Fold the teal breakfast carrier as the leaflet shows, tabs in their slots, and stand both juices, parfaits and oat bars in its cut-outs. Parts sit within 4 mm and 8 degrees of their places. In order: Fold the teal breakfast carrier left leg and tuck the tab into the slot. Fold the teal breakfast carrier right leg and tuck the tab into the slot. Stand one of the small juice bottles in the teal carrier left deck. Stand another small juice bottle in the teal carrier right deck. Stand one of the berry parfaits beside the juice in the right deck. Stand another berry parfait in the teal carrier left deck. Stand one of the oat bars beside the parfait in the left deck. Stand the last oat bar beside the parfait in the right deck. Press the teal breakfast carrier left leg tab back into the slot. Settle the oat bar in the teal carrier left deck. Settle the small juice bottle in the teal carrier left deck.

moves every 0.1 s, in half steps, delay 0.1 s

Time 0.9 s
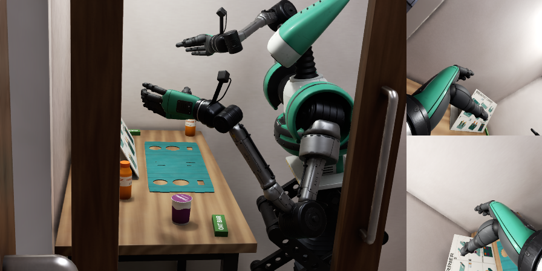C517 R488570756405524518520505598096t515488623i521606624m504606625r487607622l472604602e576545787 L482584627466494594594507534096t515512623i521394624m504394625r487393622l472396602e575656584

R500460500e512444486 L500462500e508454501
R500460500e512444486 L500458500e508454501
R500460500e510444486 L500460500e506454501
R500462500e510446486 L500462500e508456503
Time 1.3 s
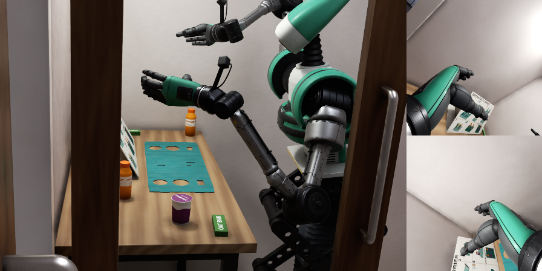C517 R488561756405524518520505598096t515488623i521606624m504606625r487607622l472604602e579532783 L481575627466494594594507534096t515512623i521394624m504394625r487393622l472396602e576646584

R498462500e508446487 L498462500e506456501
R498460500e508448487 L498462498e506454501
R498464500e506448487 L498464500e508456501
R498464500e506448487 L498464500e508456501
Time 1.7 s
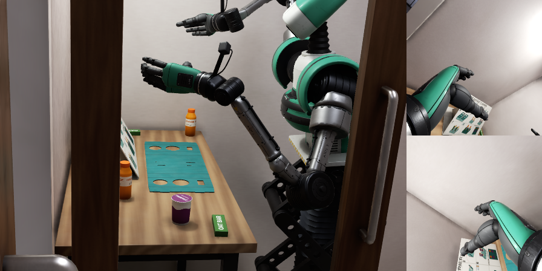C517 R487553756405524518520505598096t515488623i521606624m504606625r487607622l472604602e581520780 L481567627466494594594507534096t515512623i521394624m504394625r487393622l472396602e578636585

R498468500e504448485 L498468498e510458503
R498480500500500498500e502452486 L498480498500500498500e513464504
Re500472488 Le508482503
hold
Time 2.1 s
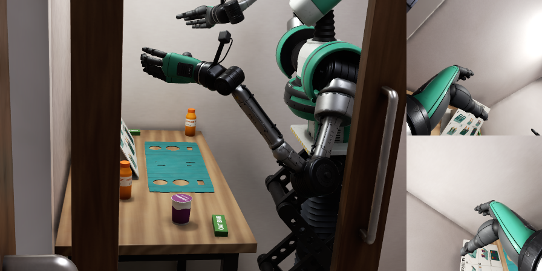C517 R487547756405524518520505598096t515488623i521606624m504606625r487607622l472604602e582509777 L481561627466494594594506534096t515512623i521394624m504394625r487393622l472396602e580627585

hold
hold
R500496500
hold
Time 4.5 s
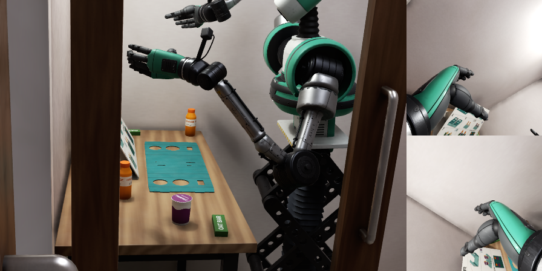C517 R477550768406528518520507598096t515488623i521606624m504606625r487607622l472604602e572509789 L470562639466495594594506534096t515512623i521394624m504394625r487393622l472396602e570627597

R507546503479496481500e512506510
R508556501472494476500e512510516
R510562497466494475500e515510520
R514570488460492473500e515514520
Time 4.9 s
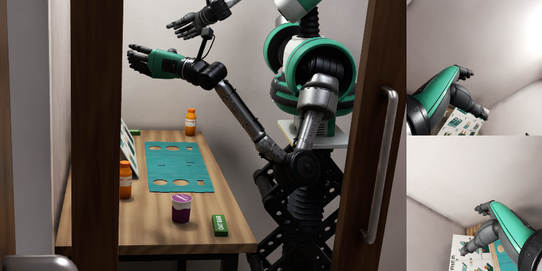C517 R478561768410544508519522596096t515488623i521606624m504606625r487607622l472604602e574510791 L470562639466494594594506534096t515512623i521394624m504394625r487393622l472396602e570626597

R519572475454490472500e516516524
R523568462446490473500e518518526
R523564450438490475500e518520528
R523552438430488480500e518526530
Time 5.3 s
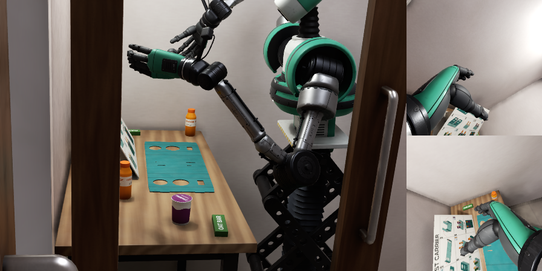C517 R483577760421558482520552583096t515488623i521606624m504606625r487607622l472604602e578513796 L470562639466494594594506534096t515512623i521394624m504394625r487393622l472396602e570626597

R522534426425488484500e521528533
R516512417420492489500e517532536
R508488416413496496500e517534534
R499464421409502503500e519538536
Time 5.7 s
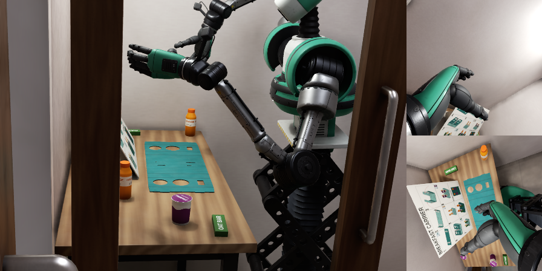C517 R487582742427544447522588542096t515488623i521606624m504606625r487607622l472604602e582518802 L470562639466494594594506534096t515512623i521394624m504394625r487393622l472396602e570626597

R487442437408508509500e517542536
R474424459409516511500e513546536
R462414487409528513500e511548535
R452416519413538512500e509550533
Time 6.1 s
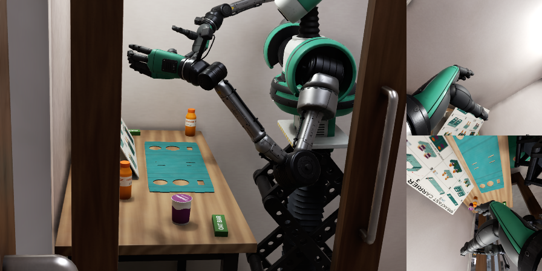C517 R482567730420497440515596475096t515488623i521606624m504606625r487607622l472604602e585526809 L470562639466494594594506534096t515512623i521394624m504394625r487393622l472396602e570626597

R447430552419548510500e506552531
R447452580424556505500e504552530
R450482600431562496500e502552526
R458518613441568484500e497552525
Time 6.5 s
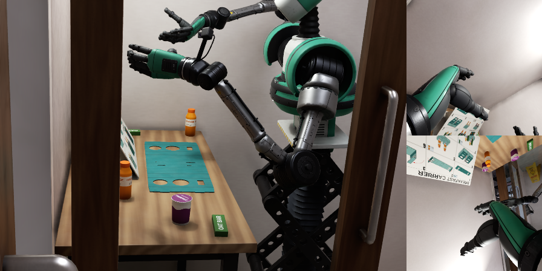C517 R471553745406468486489564424096t515488623i521606624m504606625r487607622l472604602e587536815 L470562639466494594594506534096t515512623i521394624m504394625r487393622l472396602e570626597

R470556615450568473500e493550521
R487586607456566462500e491548520
R505612592465560450500e484550516
R520630572471552441500e478552515
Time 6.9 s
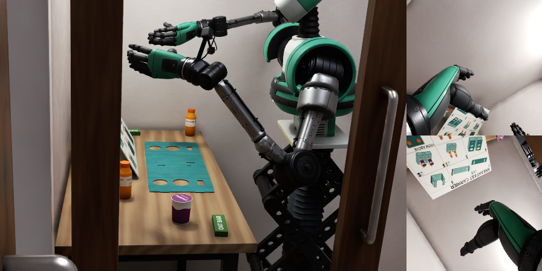C517 R466568771409494541460541418096t515488623i521606624m504606625r487607622l472604602e586547820 L470562639466494594594506534096t515512623i521394624m504394625r487393622l472396602e570626597

R533636548475542437500e474552514
R540638523476530433500e465556511
R545632502476518431500e463554507
R546620481476508433500e458556504
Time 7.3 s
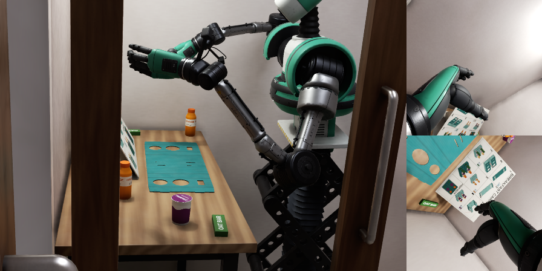C517 R474599780432543560459545421096t515488623i521606624m504606625r487607622l472604602e581558823 L470562639466494594594506534096t515512623i521394624m504394625r487393622l472396602e570626597

R544606466475502435500
R542592454471496439500
R539576446470490446500
R535562445471486454500
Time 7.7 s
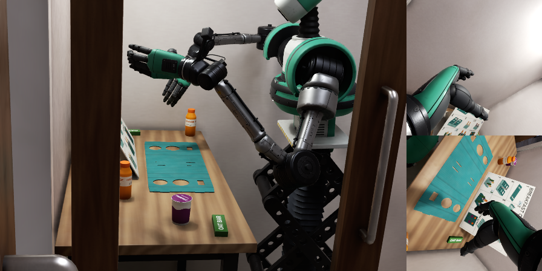C517 R484623772461579546481542411096t515488623i521606624m504606625r487607622l472604602e571570823 L470562639466494594594506534096t515512623i521394624m504394625r487393622l472396602e570626597

R530550443472486458500
R527540446473488464500
R525530450473488469500e472534486
R522520456478488475500e476526487
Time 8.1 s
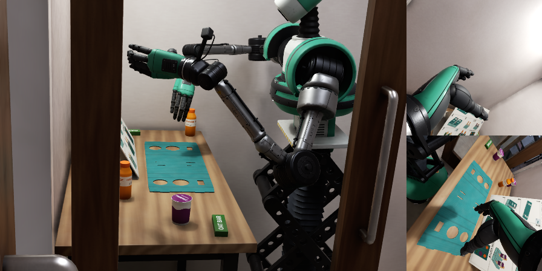C517 R491634759483595524501525403096t515488623i521606624m504606625r487607622l472604602e563581820 L470562639466494594594506534096t515512623i521394624m504394625r487393622l472396602e570626597

R517514463481490479500e478522489
R514510470486492484500
R509506479488494490500
R505502489
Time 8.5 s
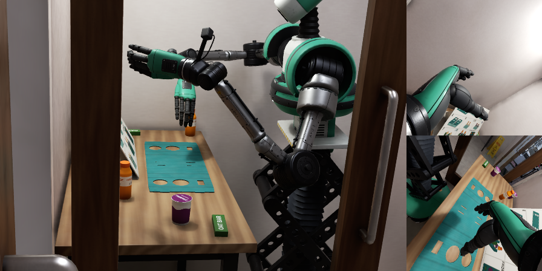C517 R495637751495599511512511401096t515488623i521606624m504606625r487607622l472604602e559586818 L470562639466494594594506534096t515512623i521394624m504394625r487393622l472396602e570627596

R503500495498500498500
hold
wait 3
Li498500500m500512501r500507501l500501500
Li496500500m500543488r500533498l502518507
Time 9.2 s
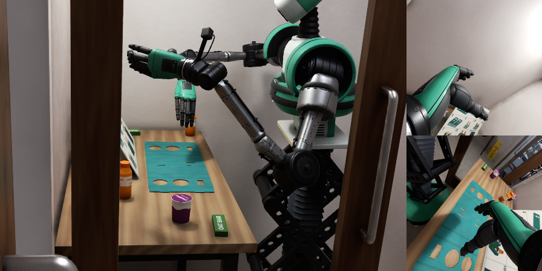C517 R496637750497600509512509401096t515488623i521606624m504606625r487607622l472604602e558587818 L470562639466494594594506534096t515512623i521394624m504394625r487393622l472396602e570627596

Li495500500m501558464r502561474l505549500
Lm502543455r502554453l507562474
Li498500500m502519466r504529453l505542454
Lm501504486r502506473
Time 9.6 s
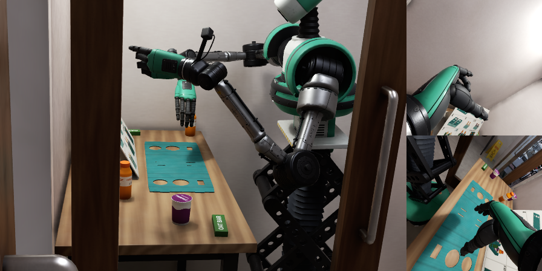C517 R496637750497600509512509401096t515488623i521606624m504606625r487607622l472604602e558587818 L470562639466494594594506534073t515512623i516396624m505452592r489454596l476447601e570627596

Lm500502493r500501491l501500481
Lm500500496r500500495l501499493
R500502500t500505501i500495501m500495500r500495500l500497502 L503512504494506503500t500498501i500502501m500500497
R500506500t500510501i500490501m500489500r500489500l500492504 L508538513479516511500t500494502i500506502m500500498r500500497l500500498
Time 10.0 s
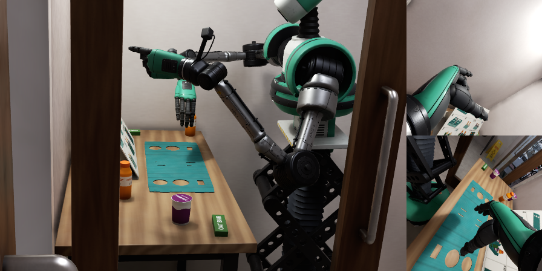C517 R496637750497600509512509401096t515488623i521606624m504606625r487607622l472604602e558587818 L470562639466494594594506534072t515512623i515395624m506457576r490460569l479461561e570627596

R500510500t500511501i500488501m500488500r500488500l500491505 L511560521468526519500t500496501i500503501m500500499
R500514500t500513500i500488500m500488500r500488500l500492504 L514574524461532522500t500493502i500506502
R500516500500498500500t500512500i500489500m500488500r500488500l501494503 L516580526457534524500t500499500i499500500
R500518500t500512500i500489500m500488500r500488500l501491502 L516582528457536524500t500497501i500502501r500499500
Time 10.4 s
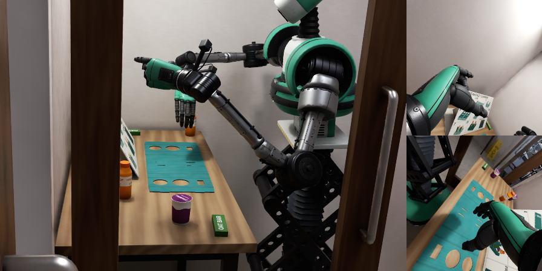C517 R496639750497600509512509401076t515501624i521592626m504593625r488593622l472595607e558588817 L473574643482512598596522515064t515507625i515400626m506457574r490460566l479461559e571628597

R500522500t500513500i500489500m500488500r500488500l500489501 L516582530457536524500t500491502i500508502m500500498r500499498l500500499
R500526500t500511500i500489500m500488500r500488500l500488500 L517582532457536524500t500498500i500501500m500500501r500499500l500500501
R500528500t500510500i500488500m500488500r500488500l500488500 L519580532455536525500i500500499m500500501l500500501
R500530500t500509500i500488500m500488500r500488500l500487500 L519580532455536525500i500497498r500500501
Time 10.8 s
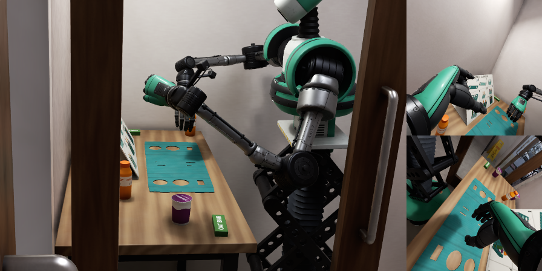C517 R496644750497600509513509401046t515516624i521577626m504577625r488577622l473582609e558589817 L478594649503541591590539479054t515500626i515406627m506457573r490460565l479461559e569628598

R500532500t500509500i500488500m500488500r500489500l500487500 L517582532455534525500t500500499i500502499
R500532500t500510500i500494500m500495500r500495500l500495500 L517582532457534522500t500498499i500502498
R500530500t500503500i500496500m500496500r500496500l500495500 L519582534457534522500i500502498
R502530500t500504500 L521582535455536525500t500497500i500501497
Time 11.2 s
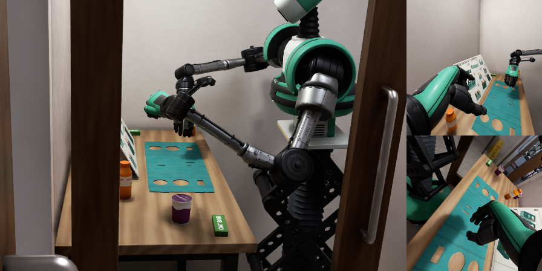C517 R495651750497600509513509401021t515527625i521563626m504564625r488564622l473567609e558592816 L483613656515569570572541444054t516501625i515410628m506457574r490460566l479461560e566626597

R502530500t500502499i500497499m500498499 L521584535455536525500t500495499i500501496
R500528500t500501500i500499500m500499500 L521584535457534524500t500495498i500503494
R500526500t500502500 L521588535457534522500t500495495i500504492
R500524500 L523592537457534522500t499495493
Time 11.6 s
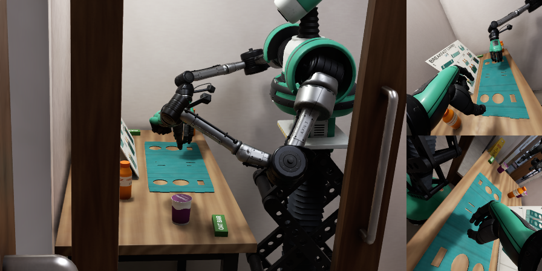C517 R496657750497600509513509401015t515531624i521561625m504562625r488562622l472564609e558594815 L487632662515591540545529416047t516496624i515413622m506457574r490460566l479461560e563625597

R500520500 L523596535461532522500t499496494i499502496
R502518500 L523600533466528519500t500497497i500502500
R502516500 L520594527474520514500t500495500i500506499m500500498r500500498l500500499
R500512500 L515578520483514510500t500499497i500500499m501500500r500501500l501500500
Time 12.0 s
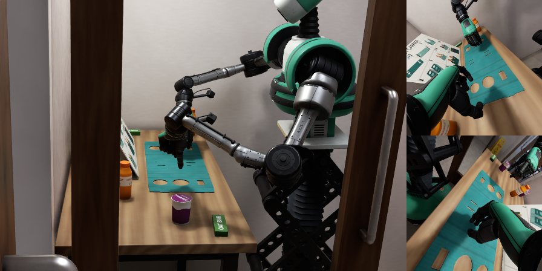C517 R496662750497600509513509401014t515532624i521561626m504562626r488562622l472564609e558596815 L492654669505599509520508402039t515491617i515417616m506457574r490460566l479461560e562626599

R500508500 L510552515491508507500m500500501
L505524507t500502498m500500501r500500501
hold
L500500500500500500500
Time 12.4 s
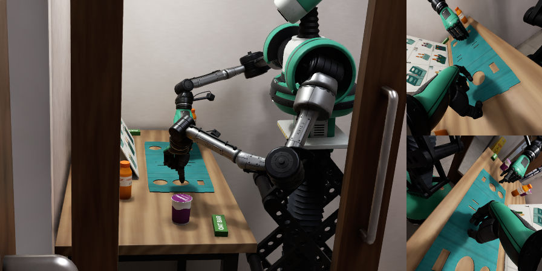C517 R496664750497600509513509401014t515532624i521561626m504562626r488562622l472564609e558597814 L494666671500600500513500401038t515489614i515417615m506457574r490460566l479461560e563628601

R500500500500500498500
hold
hold
R500508500 L504514499
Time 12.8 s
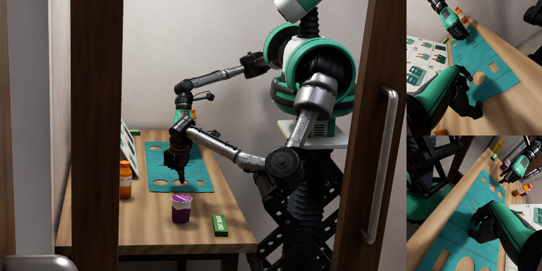C517 R496664750498600508513509401014t515532624i521561626m504562626r488562622l472564609e557597814 L494666672500600500512500401038t515490614i515417615m506457574r490460566l479461560e563628601

R500518498 L508530501500502500500
R501524496500500502500 L508538501
R501522496 L504536501502500500500
R500514498 L502522500
